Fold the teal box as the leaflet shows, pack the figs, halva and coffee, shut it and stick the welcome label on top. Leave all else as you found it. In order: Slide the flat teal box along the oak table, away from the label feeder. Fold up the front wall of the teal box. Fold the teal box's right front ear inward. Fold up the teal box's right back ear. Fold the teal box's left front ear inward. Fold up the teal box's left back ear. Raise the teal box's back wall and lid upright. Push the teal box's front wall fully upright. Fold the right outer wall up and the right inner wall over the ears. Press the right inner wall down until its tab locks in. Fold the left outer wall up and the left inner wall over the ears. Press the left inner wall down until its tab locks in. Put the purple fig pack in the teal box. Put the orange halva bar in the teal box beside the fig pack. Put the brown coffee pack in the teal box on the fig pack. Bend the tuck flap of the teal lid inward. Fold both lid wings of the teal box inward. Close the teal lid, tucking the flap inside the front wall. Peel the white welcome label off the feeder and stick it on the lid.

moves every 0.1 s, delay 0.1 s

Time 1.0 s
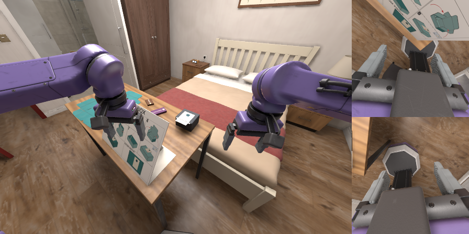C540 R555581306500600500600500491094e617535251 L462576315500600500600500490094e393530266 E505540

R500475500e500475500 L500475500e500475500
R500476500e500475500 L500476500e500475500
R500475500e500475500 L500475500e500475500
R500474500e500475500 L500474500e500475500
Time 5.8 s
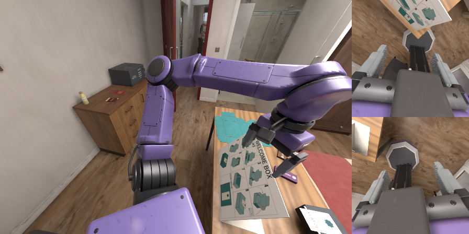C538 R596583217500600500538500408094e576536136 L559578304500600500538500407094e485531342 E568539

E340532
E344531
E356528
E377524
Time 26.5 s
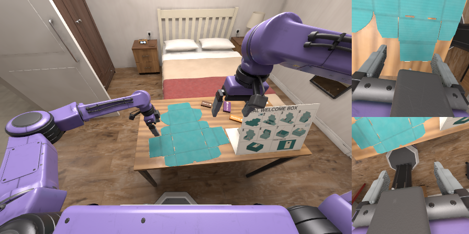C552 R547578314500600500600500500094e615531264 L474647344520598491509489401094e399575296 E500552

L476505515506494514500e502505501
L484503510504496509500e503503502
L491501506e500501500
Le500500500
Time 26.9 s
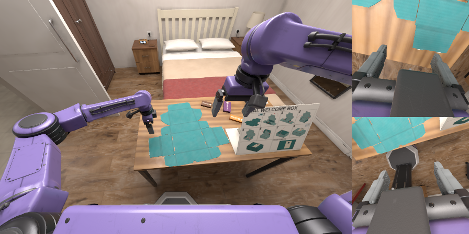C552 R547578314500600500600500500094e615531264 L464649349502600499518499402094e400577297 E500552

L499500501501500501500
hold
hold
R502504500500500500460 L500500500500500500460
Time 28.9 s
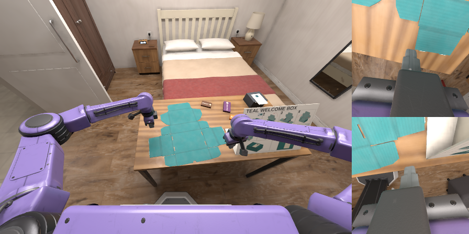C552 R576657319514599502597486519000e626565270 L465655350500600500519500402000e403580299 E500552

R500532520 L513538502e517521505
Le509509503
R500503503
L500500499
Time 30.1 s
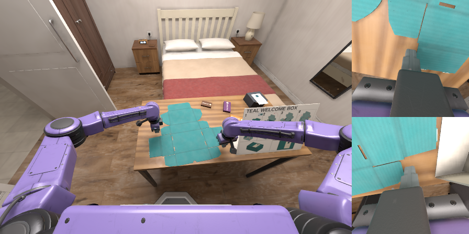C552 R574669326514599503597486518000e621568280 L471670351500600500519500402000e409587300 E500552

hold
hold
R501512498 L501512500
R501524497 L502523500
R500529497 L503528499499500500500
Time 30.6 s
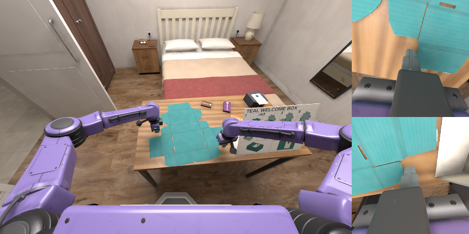C552 R574670326514599503597486518000e620568280 L471670351500600500519500402000e409588301 E500552

R499524500 L503523499e507514499
R497514502 L504514497
R494506503 L503506497
R486502501500502500500 L495502501501502500500
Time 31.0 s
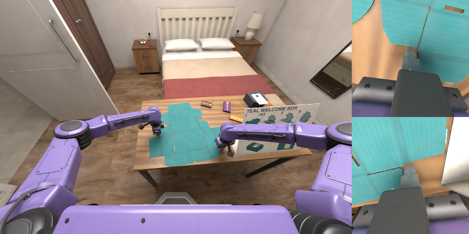C552 R574679325514599502597486518000e618571283 L472679350500600499519499402000e412592300 E500552

R479501499500503500500e490502511 L487502507500503500500
R472501498500504501500e486503514 L479502512500504500500
R470501497500505501500e487503513 L474502515500504500500
R469501497500505501500e485503514 L473502515500505500500
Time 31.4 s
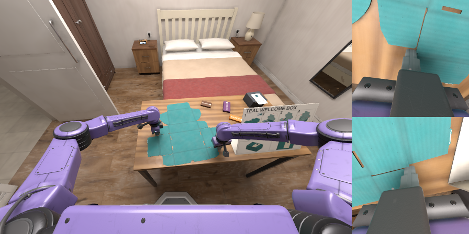C552 R568679326514599502598486516000e614572288 L468679352500600500516500401000e410593300 E500552

R470501497500505500500 L473502515500505500500
R470501497500505500500 L474502515500505500500
R470501498500505500500 L474502515500505500500
R469501498500505501500 L475502515500505500500
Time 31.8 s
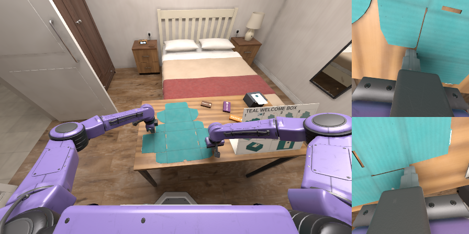C552 R558679325514599502598485510000e608572293 L461679357500600500510500400000e408593299 E500552

R470501498500505501500 L474502515500505500500
R469501498500505501500e482504512 L475502515500505500500
R470501498500505500500 L475502514500504501500
R470501498500505500500 L476502514500504501500e499505498
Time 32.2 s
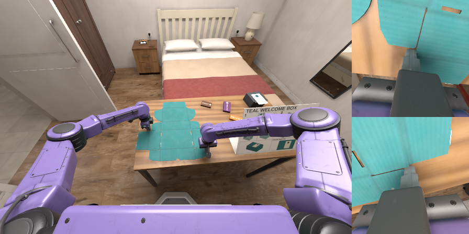C552 R548679323514599501599486504000e601572298 L453679362501600500504500400000e407592299 E500552

R470501498500505500500 L477502514500505501500
R469501498500505501500 L477502514500505500500
R471501498500505500500 L477502514500505500500
R482500497 L482501512
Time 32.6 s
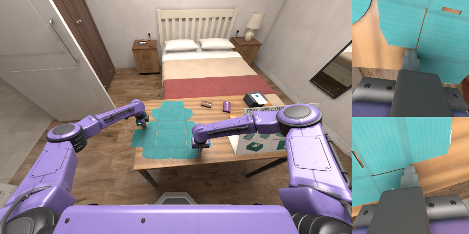C552 R538679323514599500599486498000e593573302 L445679366500600500498500400000e407593298 E500552

R493497496 L488498510
R501490497e507495497 L492491508
R502483498500499501500e509491496 L499483504
R489478503499493501500e500491500 L518475493501500498500e491489499
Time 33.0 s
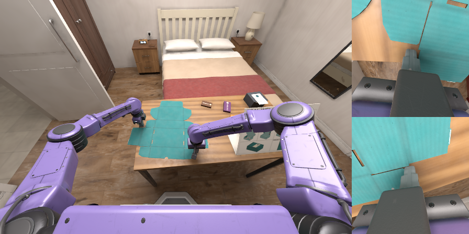C552 R535677321515599499599485495000e591572303 L440678369500600499495499400000e408593298 E500552

R474477507499484502500e488493505 L540474482500500495500e490490497
R466484502498474502500e483499507 L558480480500500490500e497495501
R465492494497467503500e485504506 L568486486499500486500e508501504
R469499485497463503500e487508505 L574490491499500484500e517505508
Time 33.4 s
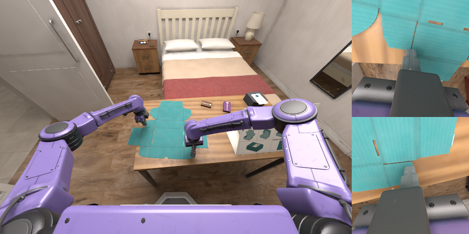C552 R528670322513599500599488511000e589570304 L450670366505600500495500400000e405590298 E500552

R471500482497461504500e488509504 L577491493499500483500e521509508
R471500481497461504500e488509504 L576491494499500483500e523510508
R470500481497461504500e487510504 L571491494499500484500e524510507
R469500481496461504500e485510504 L549494496499500488500
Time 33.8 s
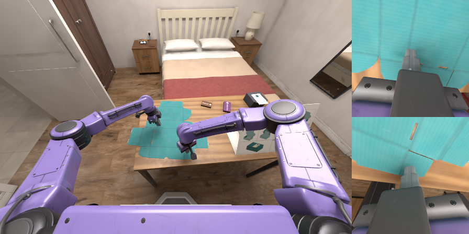C552 R517670317508600501583493555000e584573305 L477667363524597499495500400000e412592300 E500552

R470500481496461504500e486512503
R470500481497462504500e485512503 L507499500
R470500481497462504500e483511503
R470501480497461504500e481511503
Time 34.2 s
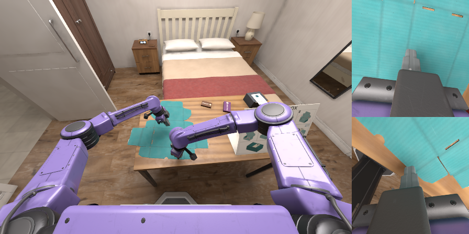C552 R506670310503600499549499587000e579577306 L489666362534594498495500400000e416594301 E500552

R472500482497463504500e483511502
R481500487498474503500e488509501
Re494506500
R498500498
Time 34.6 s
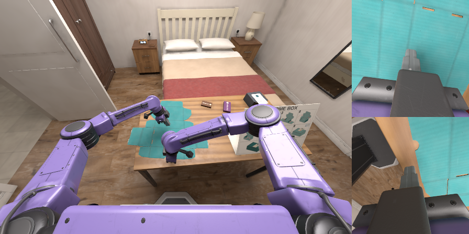C552 R497670304500600497508503600000e573580307 L489665362535594498495500400000e416594301 E500552

hold
hold
hold
hold
hold
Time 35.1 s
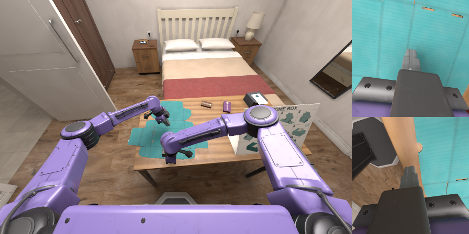C552 R496670303500600496505504600000e573581307 L489665362534594498495500400000e416594302 E500552

R500500499
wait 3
R502510502 L502515498500500500540
R505519503 L504528497500500500540
R505518503 L505528497500499500540
R503511502 L503516499501499500540
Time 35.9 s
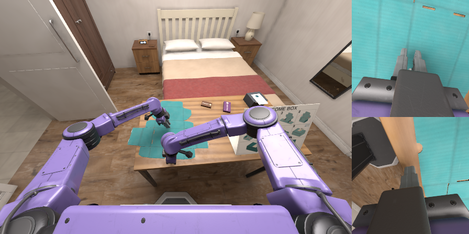C552 R497673304500600496505504600000e573582307 L490670361534594498495499400031e418596302 E500552

R501508502 L501511499501500500540
R500510502 L500514499500500500525
R500511503e498509499 L499516500
R500510504e499508499 L500515500
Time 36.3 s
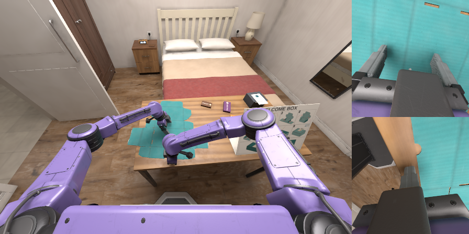C552 R497677304500600496505504600000e573584307 L491676361535594498495500400094e419598301 E500552

R500506506e500507499 L501510500
R500503507 L500509499500500501500
R500502508
R500500509
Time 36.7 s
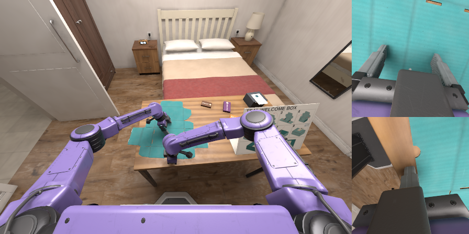C551 R497679306500600496505504600000e572586308 L490677362534594499496500400093e420599302 E500552

R500496507
R500490505
R500485506
R500482508
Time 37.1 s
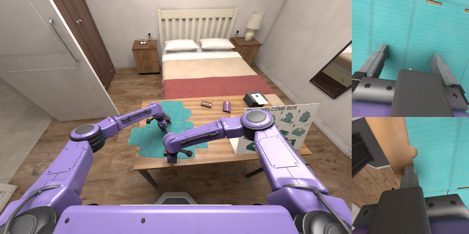C552 R497678307500600496505504600000e573585308 L490677362534594499496500400093e420599302 E500552

R500480511501500501500
R501478513501500503500e512490499
R501479516503500504500
R501481519505500504500
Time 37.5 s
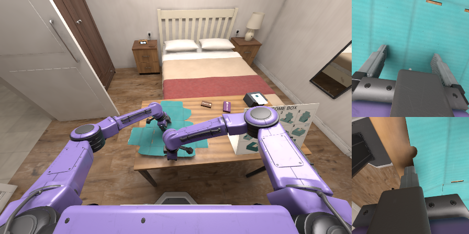C552 R497671309499600496505504600000e574581308 L490677362534594499496500400093e421599302 E500552

R500485522508500504500
R501488525510500504500
R501492530511500504500e511497498
R501496533513500504500
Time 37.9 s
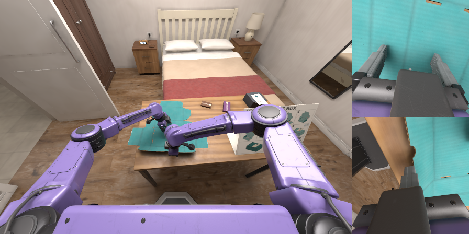C551 R498666314494600502504498600000e578579308 L490678362534594499496500400093e421599302 E500552

R502502536514500504500
R502506534514500504500
R502509533514500503500
R502511531514500501500e499507500
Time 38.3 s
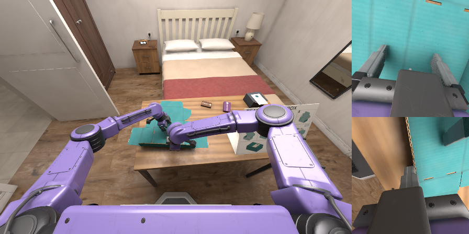C552 R498665324489598517505483598000e581578307 L491677362534594499496500400093e421599302 E500552

R502516529e497510500
R502517523e496511500
R501506501499500500500e502504499
R503495476e506495499
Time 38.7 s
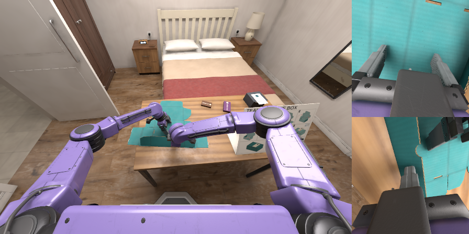C552 R499668333488595529505471596000e580581307 L490677362534594499496500400093e420599302 E500552

R510494457504501498500e510495498
R520502451512501497500
R537511459517501496500
R550516472517502496500
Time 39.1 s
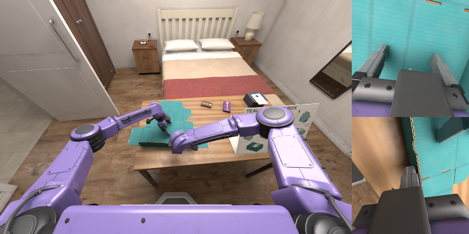C552 R502668322490594533505467594000e583580306 L491677362534594499496500400093e421599302 E500552

R556520489513502497500e531509487
R552522502508501498500e534507485
R540517514e529503486
R527509520501500499500
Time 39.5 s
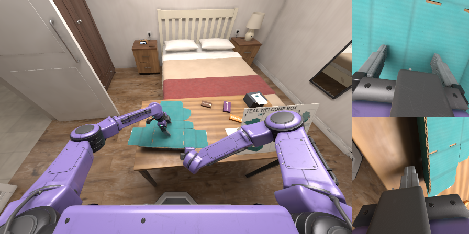C552 R519674315494587549505451587000e593582302 L490677362534594499496500400093e420599302 E500552

R516502523
R509498522499500499500
R505496522496500500500
R502494523493500500500
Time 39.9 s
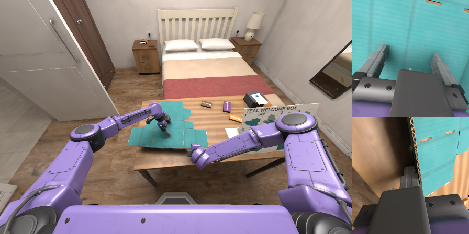C552 R527676322495586550504450586000e598580300 L490677362534594499496500400093e420599302 E500552

R497492526489500501500
R490490527486500501500
R481489527486500501500e482485509
R473490524487500501500e477490511
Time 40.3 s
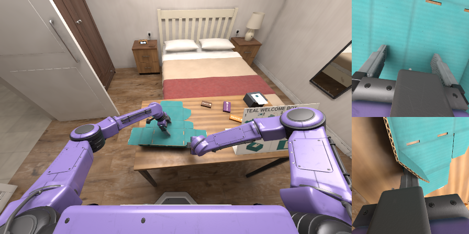C552 R526673330494591540504460592000e597574301 L490677362534594499496500400093e420599302 E500552

R469494518488500501500e475498511
R469499511490500501500
R468506502491500501500
R468509495492500501500
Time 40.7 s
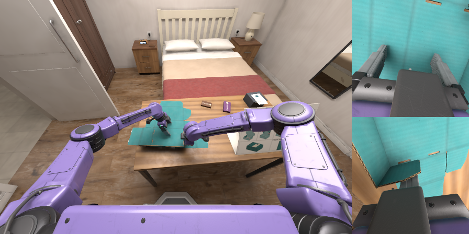C552 R517671336494596526505474597000e589572304 L490677362534594499496500400093e420599302 E500552

R469511486492500501500
R476510482493501501500
R498502496499504500500e500501500
R522493514505510500500e515494496
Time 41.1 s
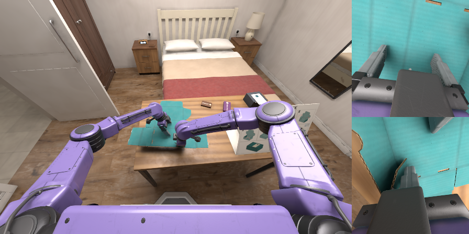C552 R507674333493598517505483598000e579575307 L490677362534594499496500400093e420599302 E500552

R537489519509520498500e523489494
R540491511510530498500e517485495
R535496503507536498500e509488497 Le501507498
R530499502502537499500e505492498
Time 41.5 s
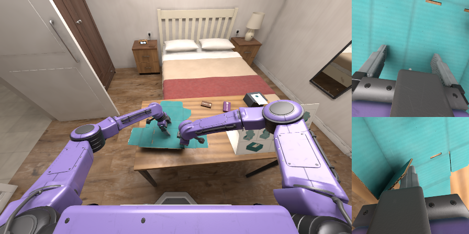C552 R516671336498597526525476594000e585572306 L490678362534594499496500400093e420599302 E500552

R525499512493536502500e508498497 L500509499
R522498523486535506500e509503497
R519497532482534509500e509508497
R518497536482534510500e505509498
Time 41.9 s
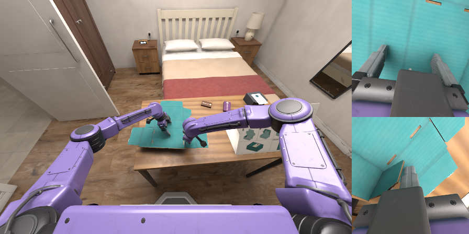C552 R526670339507598520563480575000e588570305 L491677362534594499496500400093e420599302 E500552

R517499538487536508500e498510501
R518501540493538504500e491507503
R518504540498539500500e487508504
R519506540500539498500e484510505
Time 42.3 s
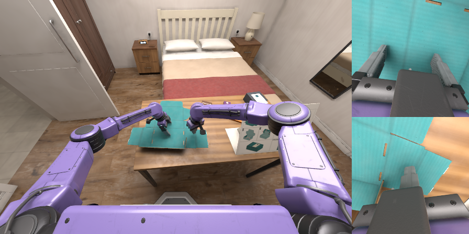C552 R532669352502600501591498542000e587573305 L490677362534594499496500400093e420600302 E500552

R516512539501533497500
R512517536501526497500
R506514525501516498500
R503509513
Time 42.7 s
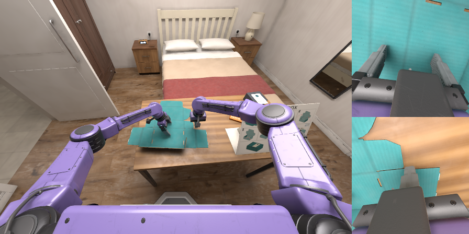C552 R538672365505600499600495502000e580578307 L490677362534594499496500400093e420599302 E500552

hold
hold
hold
hold
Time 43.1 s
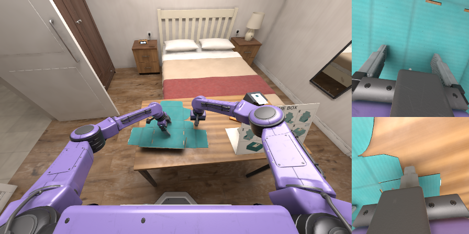C552 R538674368505600500600495495000e577580307 L490677362534594499496500400093e420599302 E500552

hold
R500501502
R500502503
hold
hold
